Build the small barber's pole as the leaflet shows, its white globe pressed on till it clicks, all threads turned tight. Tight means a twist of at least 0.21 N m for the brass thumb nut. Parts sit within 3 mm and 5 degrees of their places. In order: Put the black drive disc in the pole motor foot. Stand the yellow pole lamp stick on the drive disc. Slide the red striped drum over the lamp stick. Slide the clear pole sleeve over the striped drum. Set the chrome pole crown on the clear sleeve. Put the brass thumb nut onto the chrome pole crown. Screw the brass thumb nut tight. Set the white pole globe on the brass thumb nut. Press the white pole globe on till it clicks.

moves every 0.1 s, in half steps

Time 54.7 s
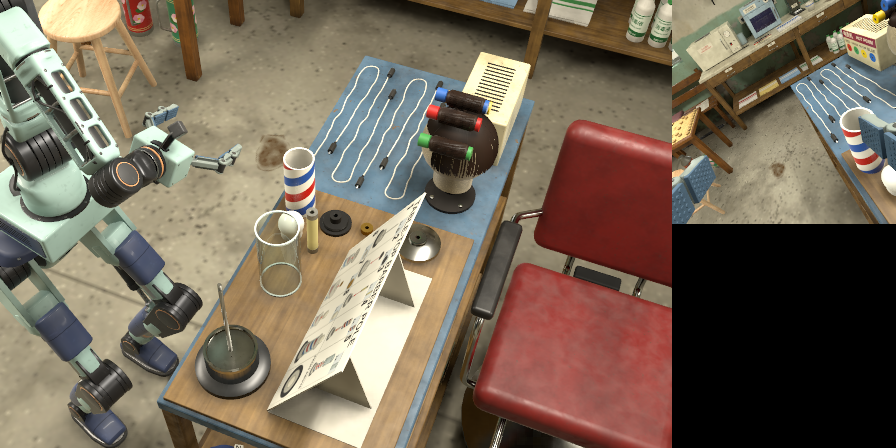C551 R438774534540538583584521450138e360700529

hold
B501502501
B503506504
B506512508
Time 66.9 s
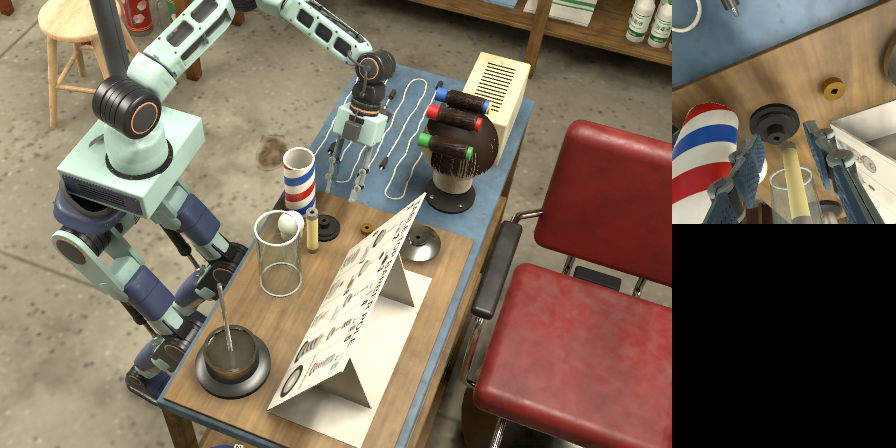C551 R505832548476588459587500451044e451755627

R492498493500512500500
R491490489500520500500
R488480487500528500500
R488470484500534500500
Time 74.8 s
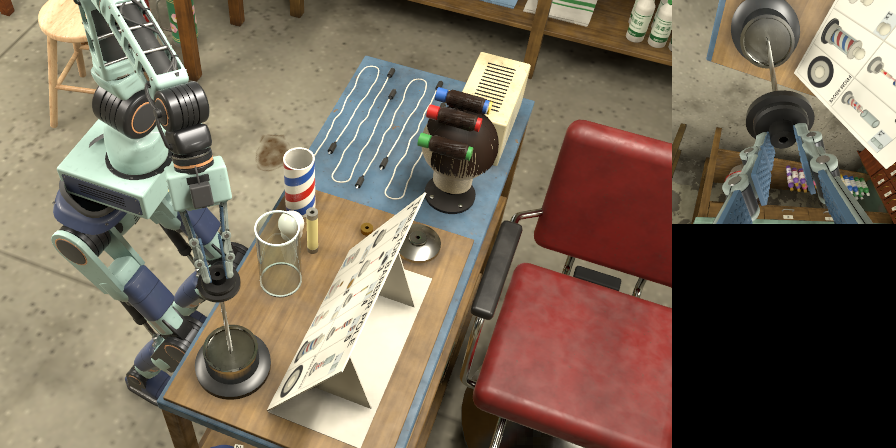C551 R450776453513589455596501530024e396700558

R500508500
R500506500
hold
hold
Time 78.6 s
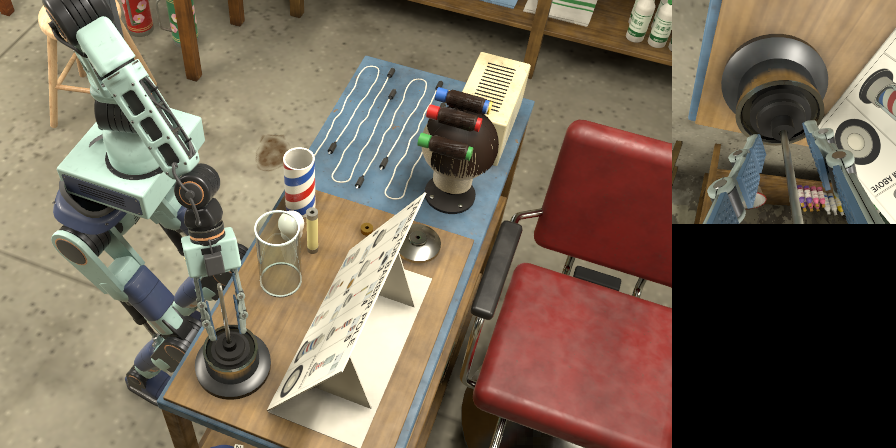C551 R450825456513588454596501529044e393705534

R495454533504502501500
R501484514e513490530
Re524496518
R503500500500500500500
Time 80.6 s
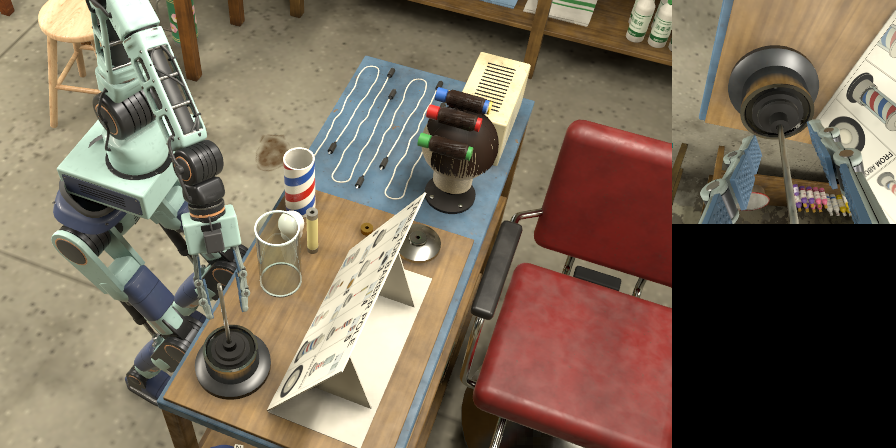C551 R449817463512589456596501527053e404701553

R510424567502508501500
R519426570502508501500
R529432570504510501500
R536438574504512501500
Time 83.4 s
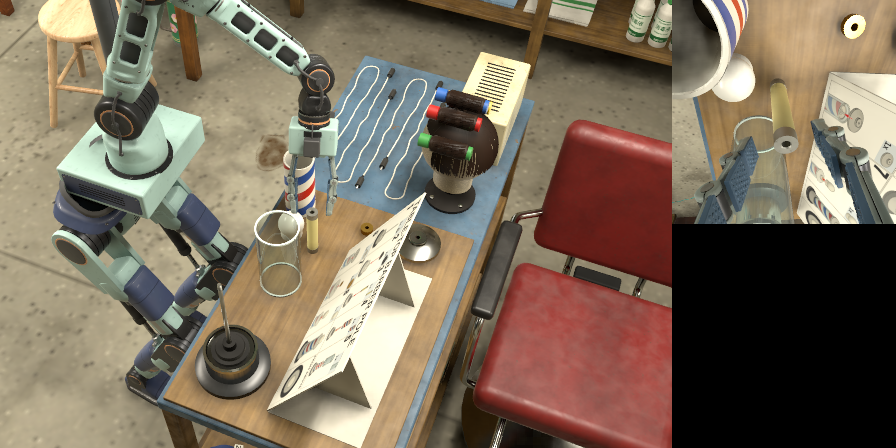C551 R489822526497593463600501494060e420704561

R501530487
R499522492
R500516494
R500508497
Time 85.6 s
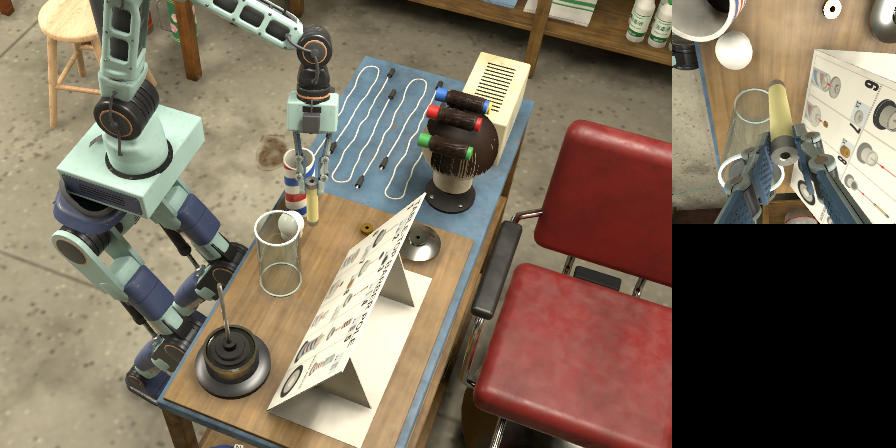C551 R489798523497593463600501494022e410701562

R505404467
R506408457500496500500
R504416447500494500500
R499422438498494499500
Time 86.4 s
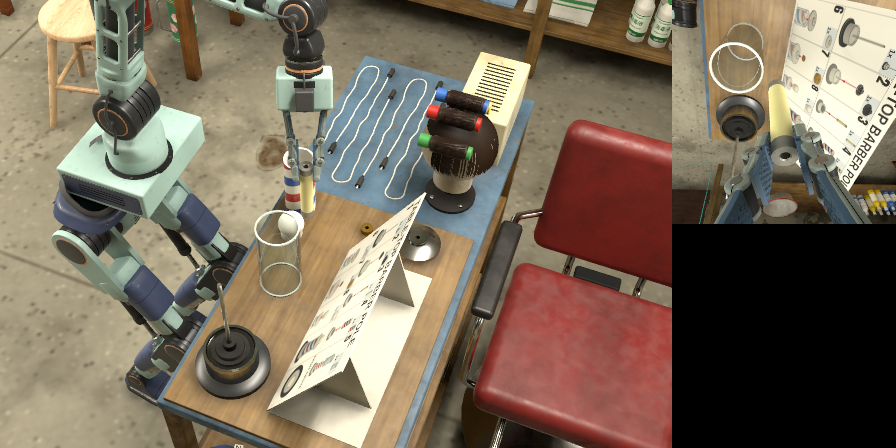C551 R487764497500593464600501504022e407700560

R452458421498486499500
R444464424497486500500
R439468427497486500500
R433472428500486500500
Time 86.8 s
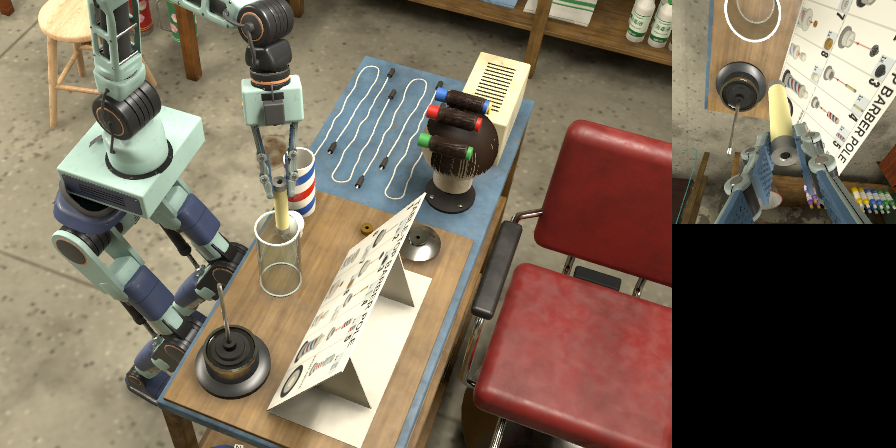C551 R475755480505593463599501515022e402700559

R430478428500486500500
R433482428499488502500
R433484425499488502500
R437490426499490502500
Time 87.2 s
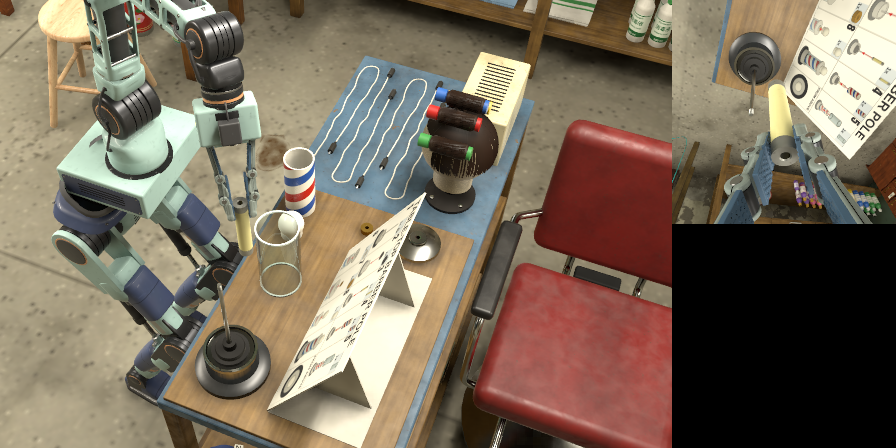C551 R460751464508593465597501525022e401700557

R449498434497492500500
R461502444497494500500
R475508465
R490514484
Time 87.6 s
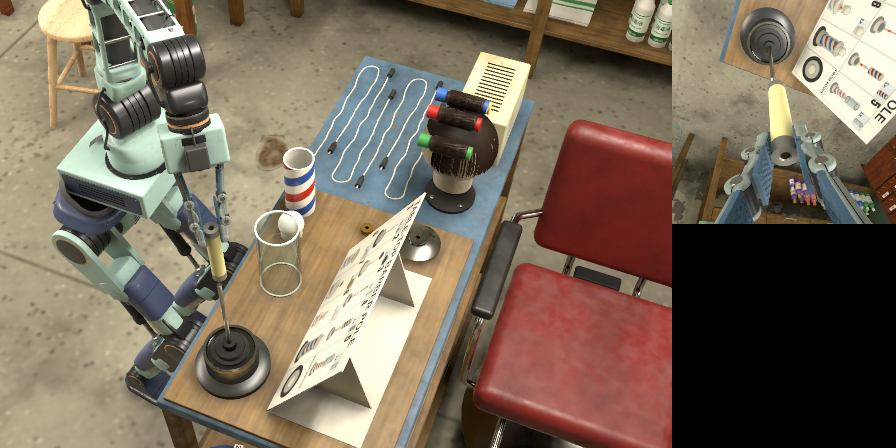C551 R451752452510593465596501529022e402700553

R498508496
hold
hold
R500506500502500501500
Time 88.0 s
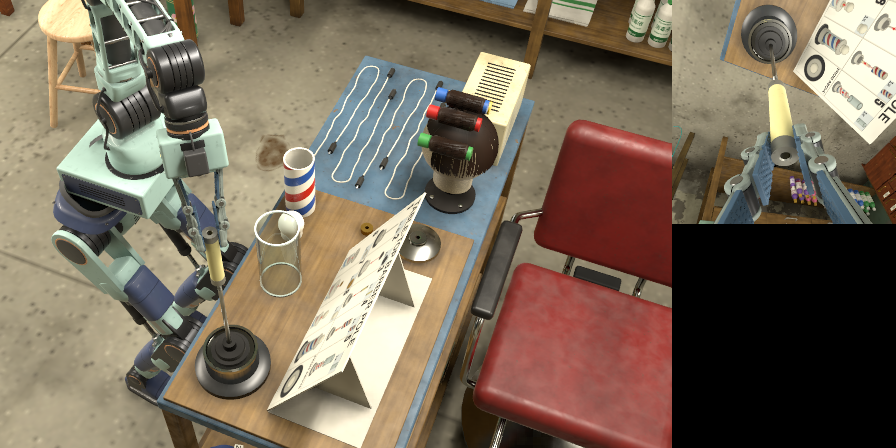C551 R450753452510593465596501529022e402700553

R500514500
R500518500
R500518500
R502524501
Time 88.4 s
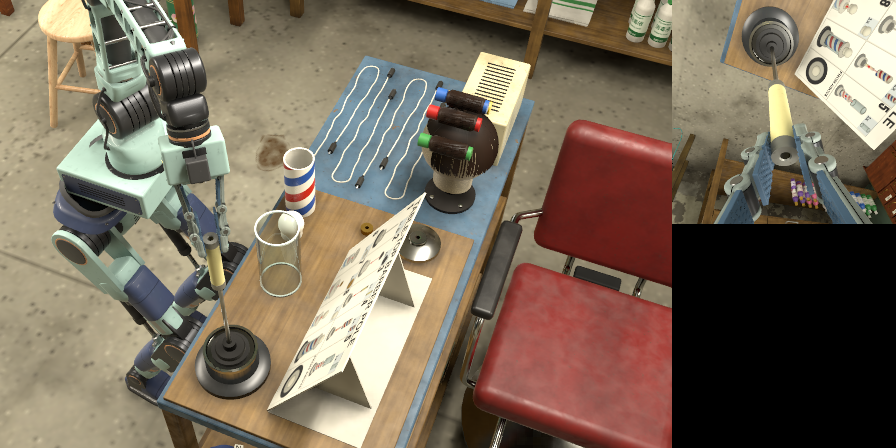C551 R450756452509593465596501529022e402700553

R502534501
R500552500
R500570500
R500580500
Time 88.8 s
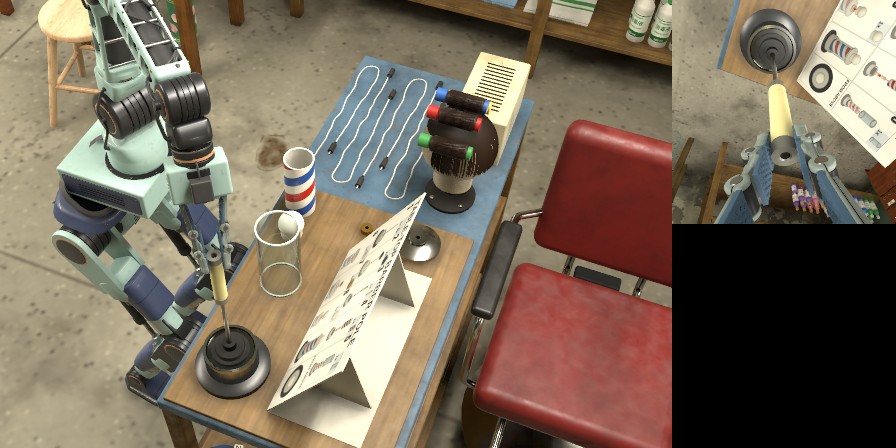C551 R450770452509593465596501529022e402700554

R500580500
R500580500
R499582502
R499582502
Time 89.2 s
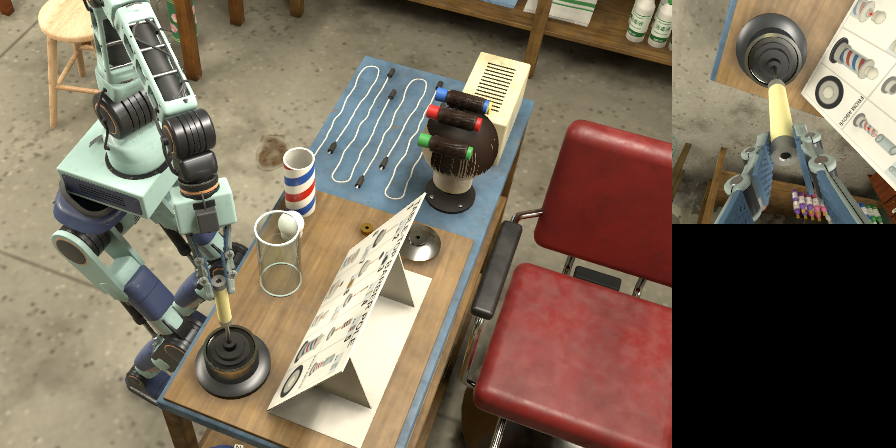C551 R450786452509593465596501529022e403701552

R500578500
R500566500
R500552500
R500536500
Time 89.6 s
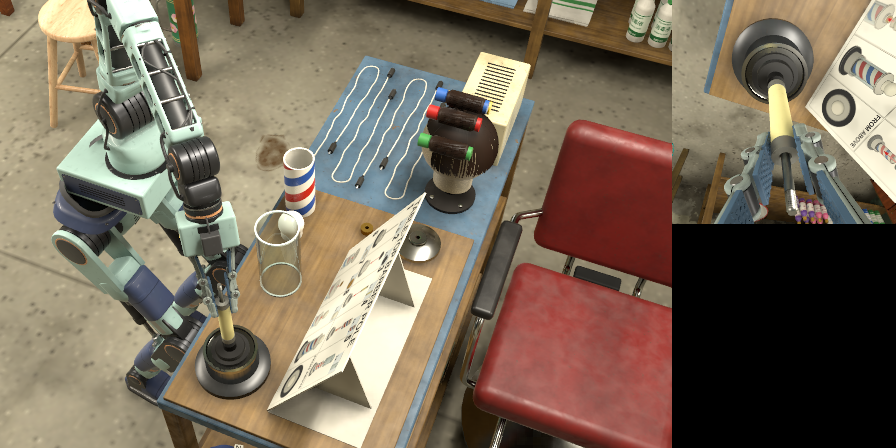C551 R450802452509593465596501529022e406702549

R500520500
hold
R500502500
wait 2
R500500500500498500522
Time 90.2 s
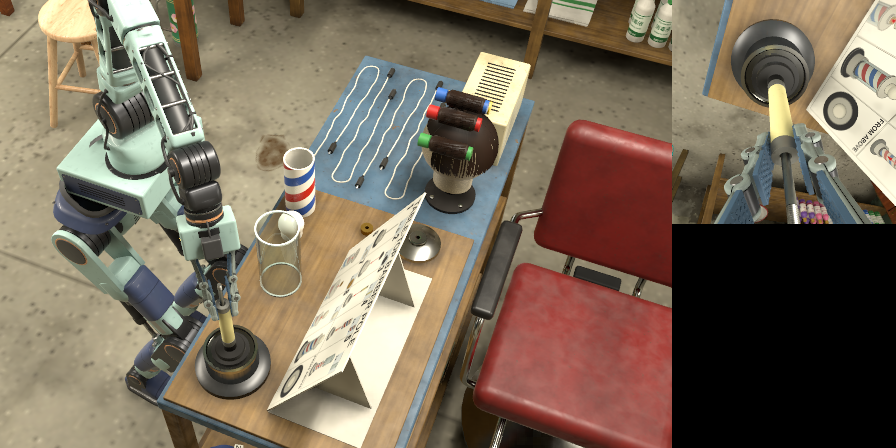C551 R450803452509593465595501530022e407702548

hold
hold
hold
hold
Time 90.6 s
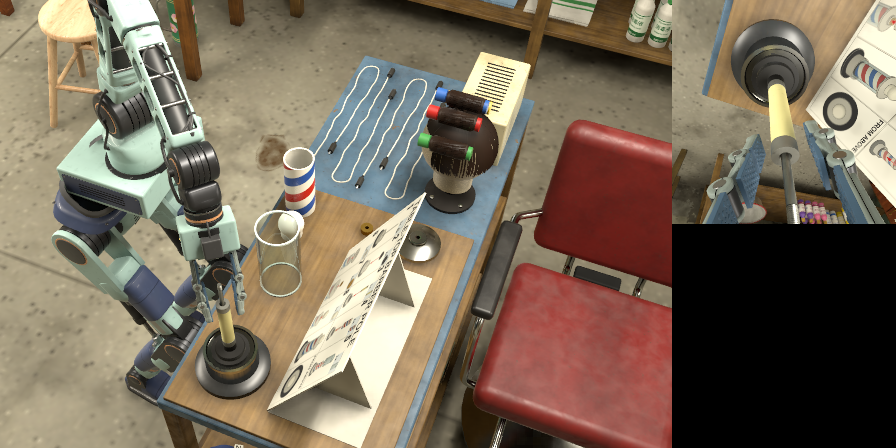C551 R450803452510593465595501530044e407702548

hold
R500492500
R500480500500502500500
R498464509
R494450522500498500500
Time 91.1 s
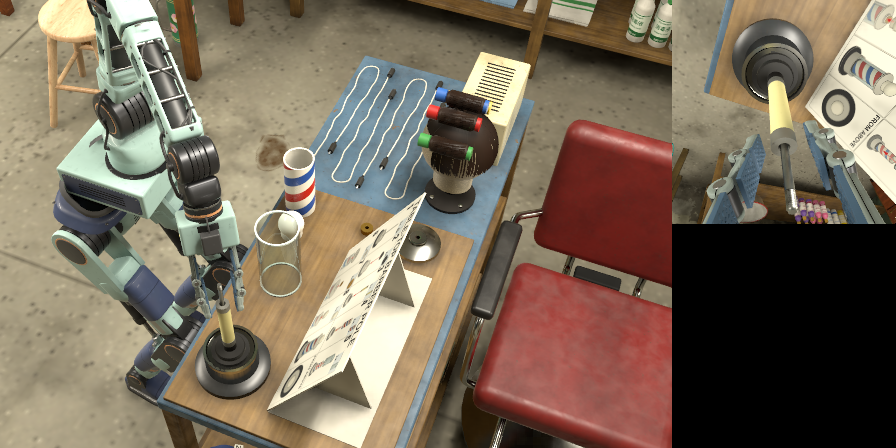C551 R450799453509593465596501530044e406702550

R493454523
R495478512
hold
Re510500504
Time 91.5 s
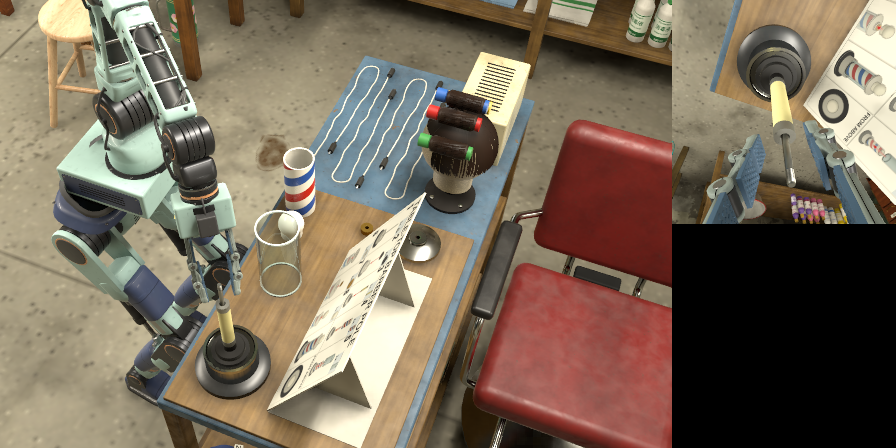C551 R449793456510593465595501531044e402700553

hold
R502498510500498500540
R490490542502492501540
R482482578503486500540
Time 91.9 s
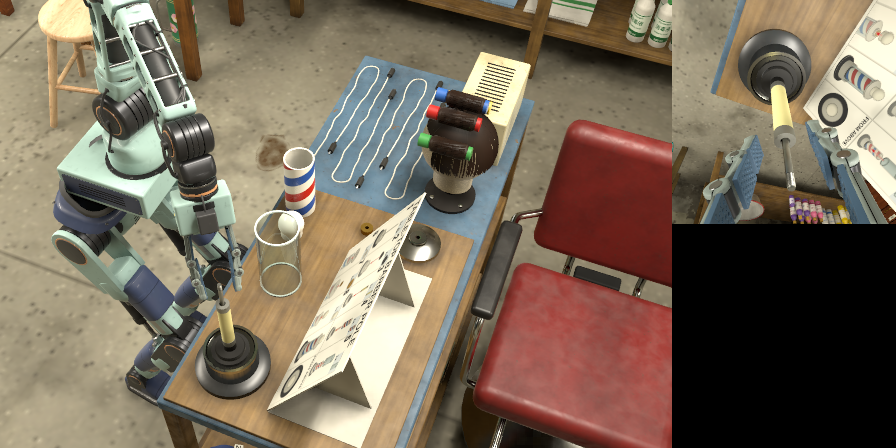C551 R449793459510593466594502533054e400700557

R481486600503482500540
R485498604502480501531e410500554
R490506606503478503500e408508544
R493508605504476501500e416512535
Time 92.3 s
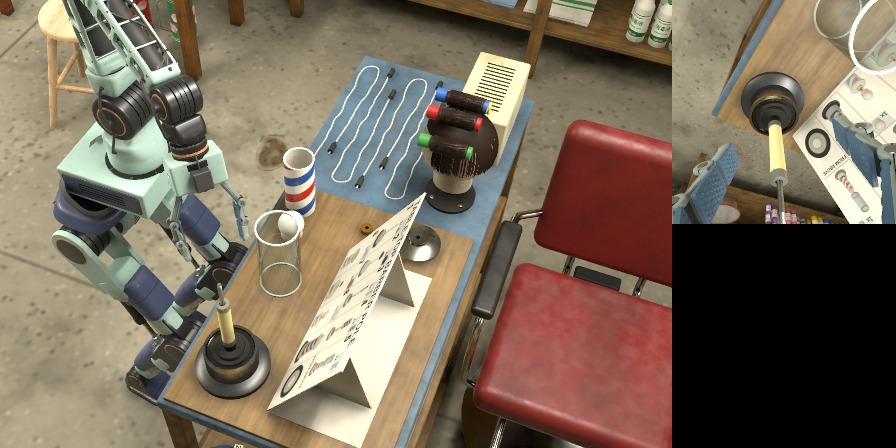C551 R445791482515594468588501547098e381700568

R498510605504474501500e424514532
R504514605506472502500
R510516607506470502500
R515514604506470502500
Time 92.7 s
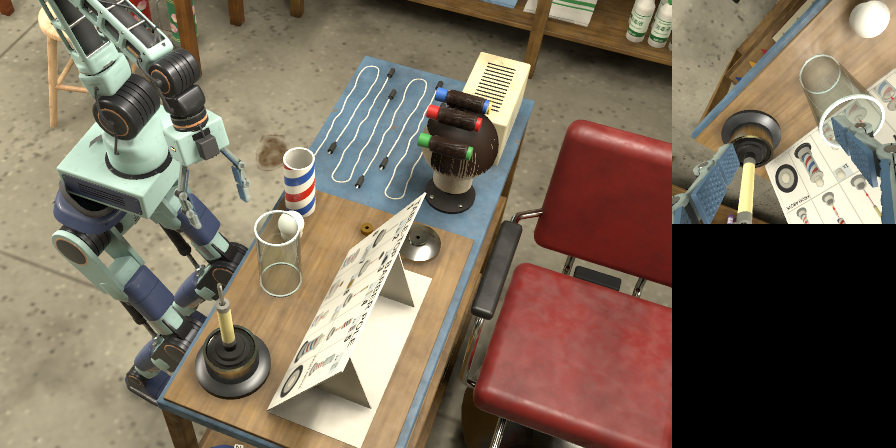C551 R446794505520594474577501564098e365703575

R522516602505472504500
R529518600503472503500
R538518600504472501500
R543516596504472501500
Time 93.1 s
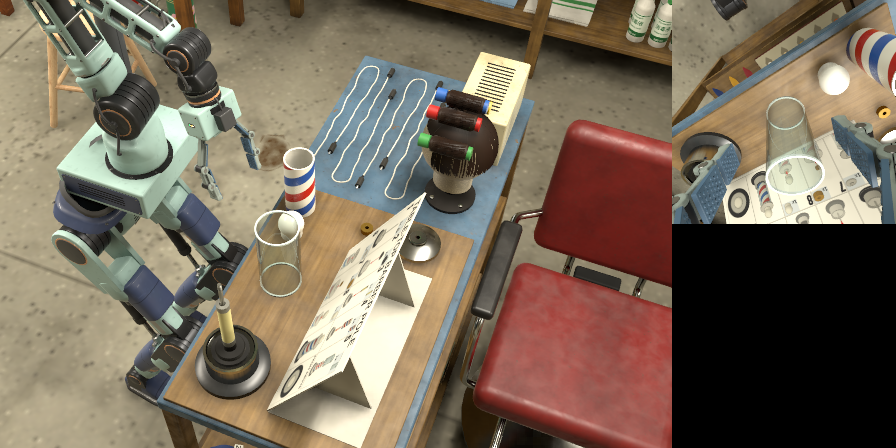C551 R452797527523595480561502579098e359706576

R551518590505474504500
R558518588506476502500
R568518584504478501500
R568518574503480500500
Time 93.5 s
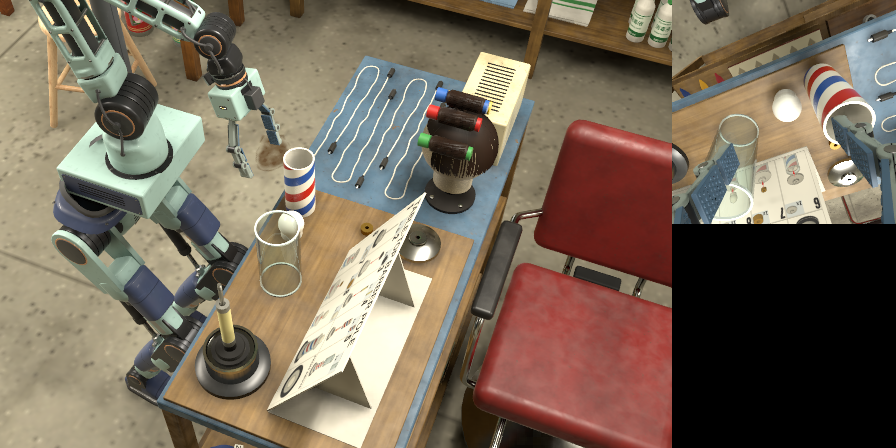C551 R464801545524596486546502589098e367703572

R568520565503484500500
R559518552503488500500
R542514531503492500500
R525512517
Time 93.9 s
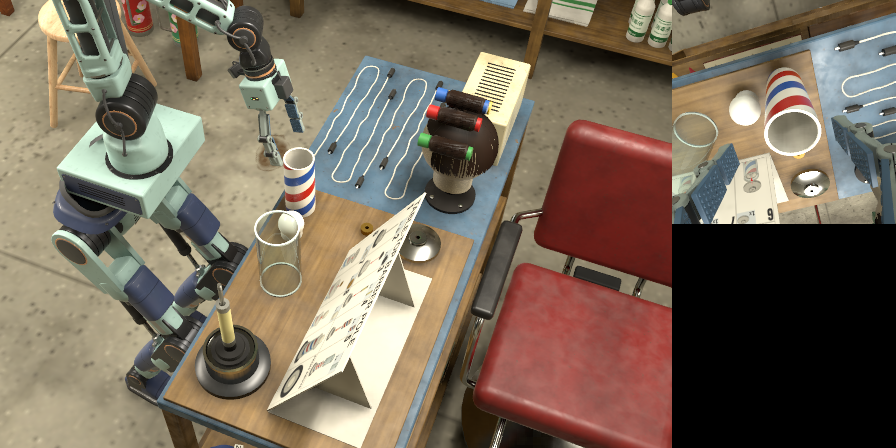C551 R476805556524596489538501593098e380700569

R510506506501498498500
R502502501
hold
hold
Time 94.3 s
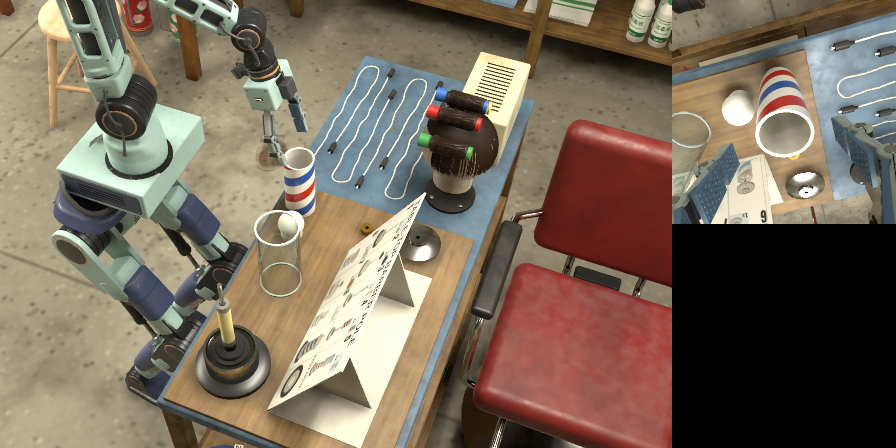C551 R477806557525596489537501593098e381700569

R504508498
R505520497
R510536495
R514546493
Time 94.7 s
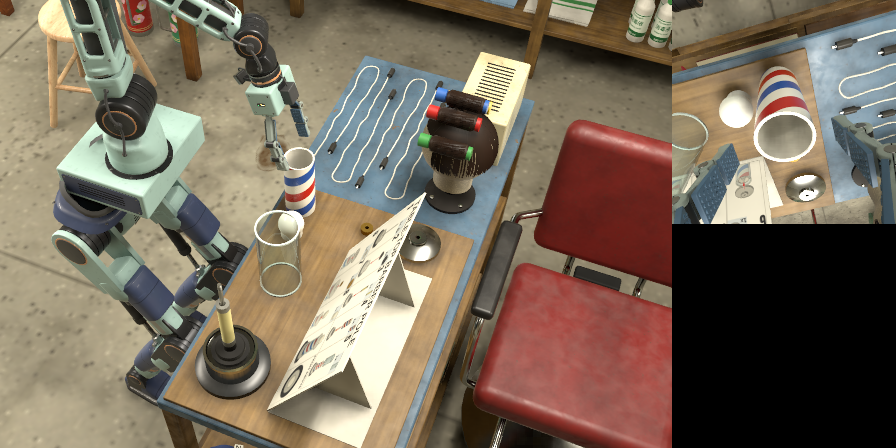C551 R478810556525596490537501593098e385699568

R512546495
R508538497
R507524498
R504516498
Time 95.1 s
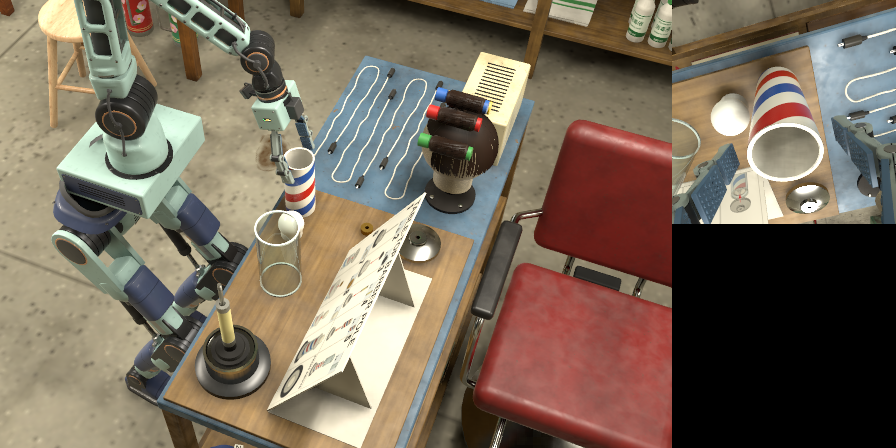C551 R480818556525596490537501593098e393699567

R501508498
hold
hold
R500500500500500500465
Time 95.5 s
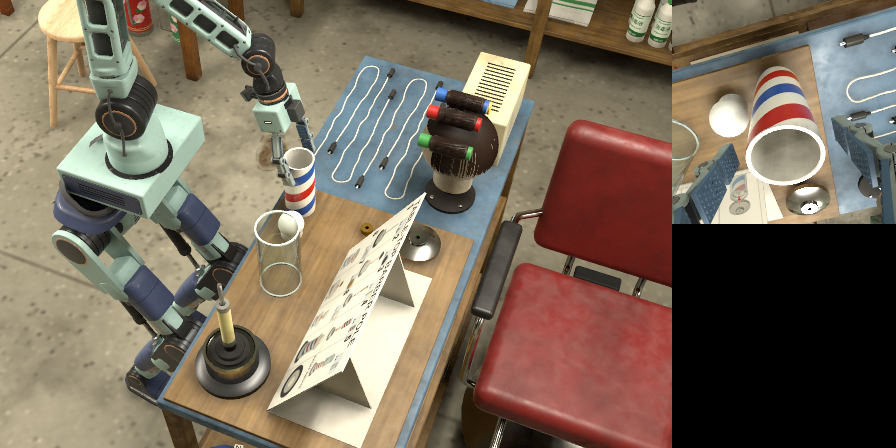C551 R481820555525596490537501593098e394699567

hold
hold
hold
hold
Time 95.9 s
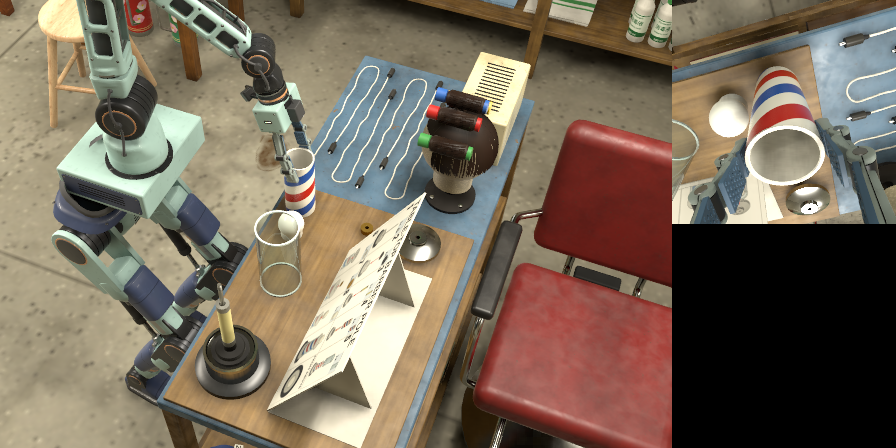C551 R481820555525596490537501593067e394699567

hold
hold
hold
R500486500
R497468500
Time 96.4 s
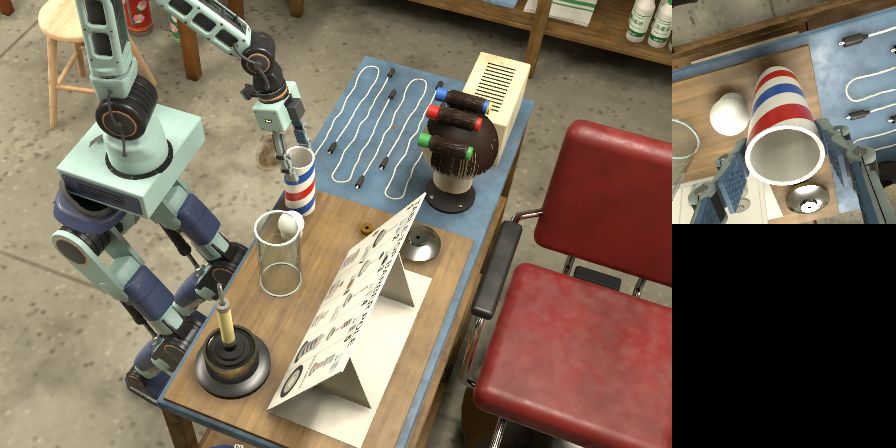C551 R481818555525596490537501593067e393699567

R492442503
R483420504
R469410502500502500500
R457410494500504500500
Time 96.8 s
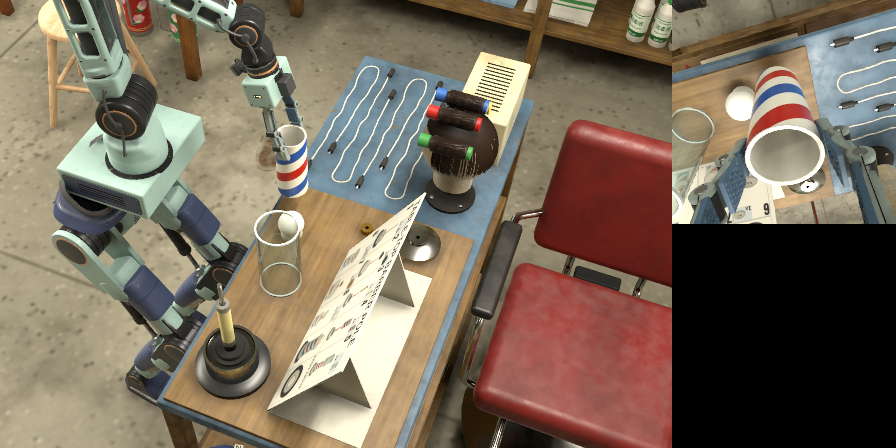C551 R477803556525596489537500593067e379700569

R452414479500506500500
R454418462500508500500e435518501
R460424443499508502500
R467430431499510502500
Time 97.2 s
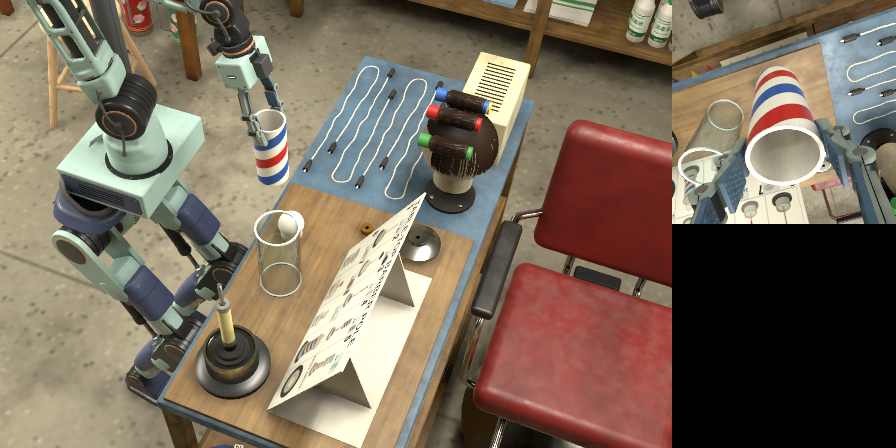C551 R466783546525596488543500590067e364704570

R474434424499512502500
R476436418499512502500
R480440413499512502500
R485444415500514500500
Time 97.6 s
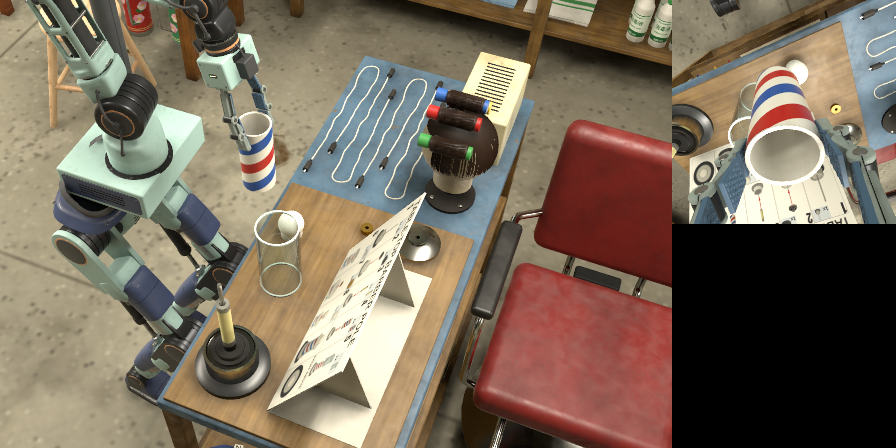C551 R461769529523596486551500586067e363704571

R489446410498516499500
R488448407497516500500
R488450407499516502500
R488452407499516502500
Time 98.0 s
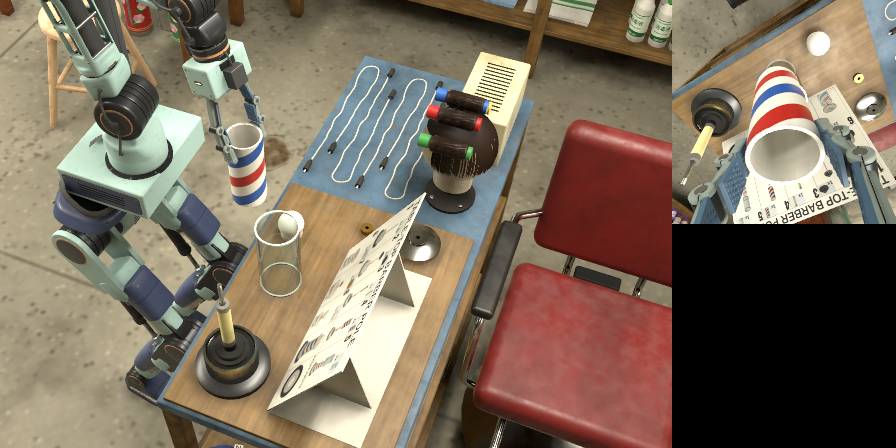C551 R459758509521597484561500579067e371702570

R490456406497516500500
R491460404497516500500
R491462404498516499500
R491464401498516499500
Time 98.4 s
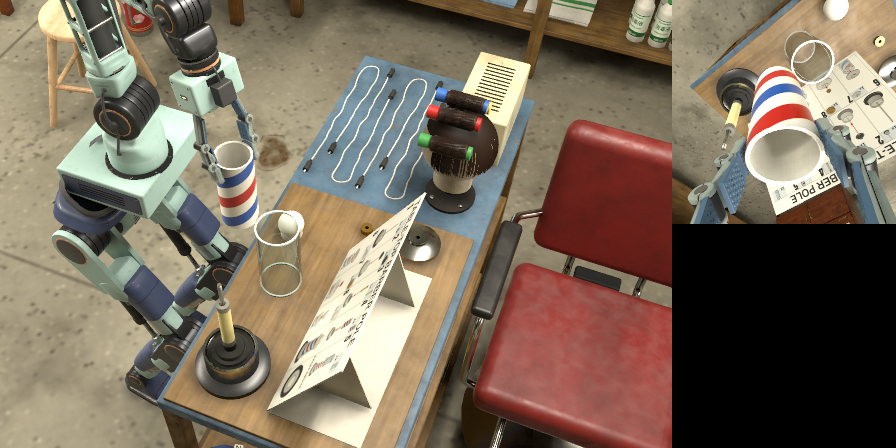C551 R457750491519597482569500573067e384699566

R489468400497514500500
R488472402497514500500
R485478399497514500500
R485486399497512500500
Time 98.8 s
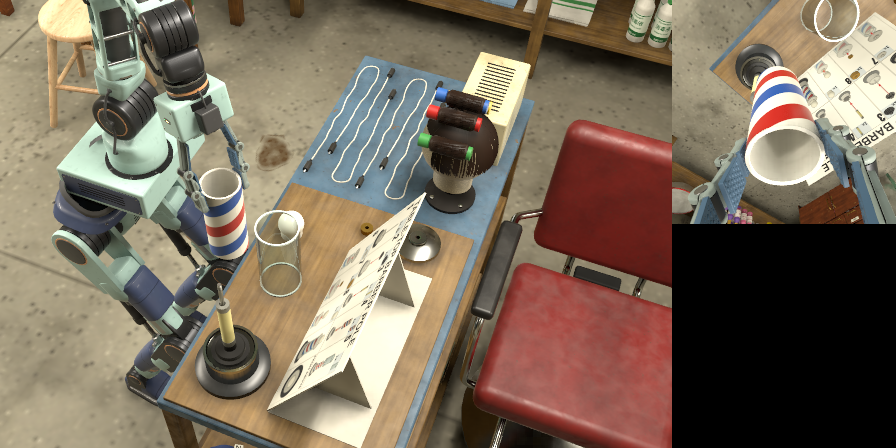C551 R453743466517596479577500564067e401700557

R484496409498510499500
R485506426498508499500
R488512453497504500500
R493516475
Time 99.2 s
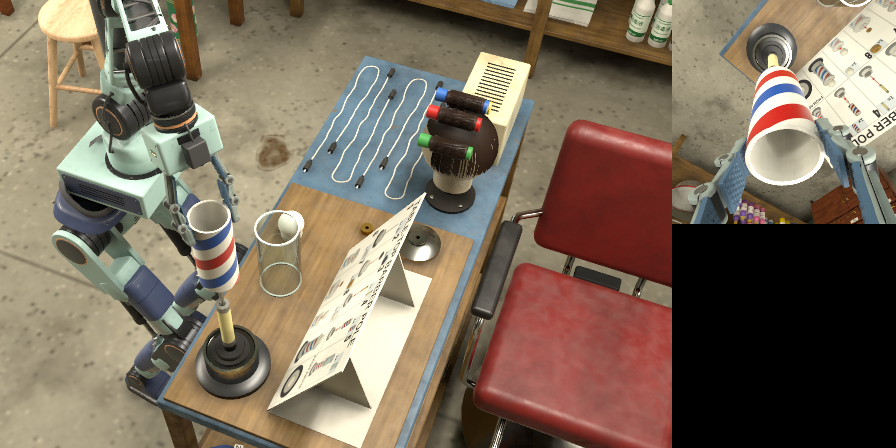C551 R451745452516596479580500561067e412703547

R497510492
hold
hold
hold
R500512503
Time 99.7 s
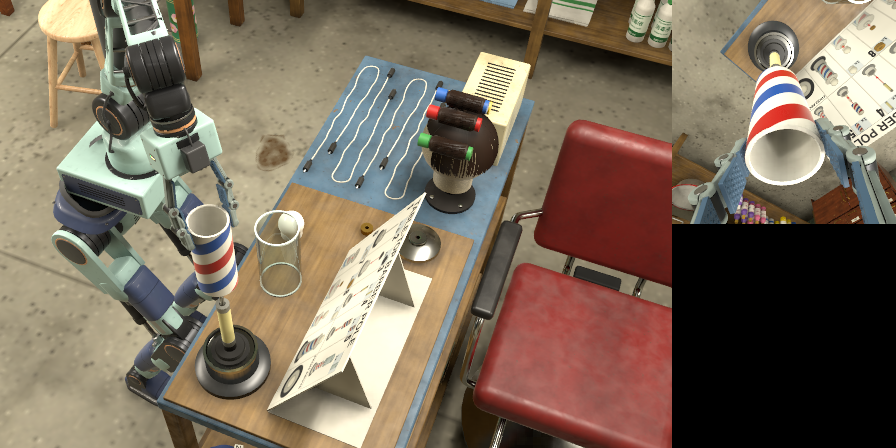C551 R450746451516596478580501560067e412703547

R500526503
R502548501
R500566500
R500578500
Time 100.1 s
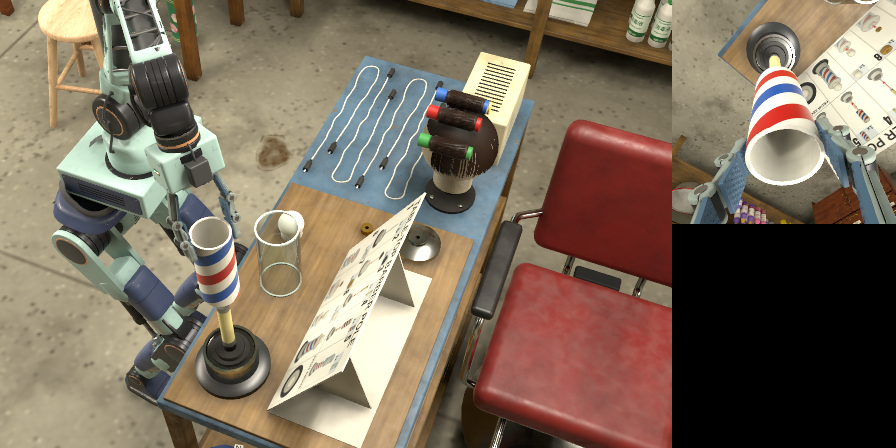C551 R450756451516596478580501561067e410702549

R500584500
R500584500
R499584502
R499584502
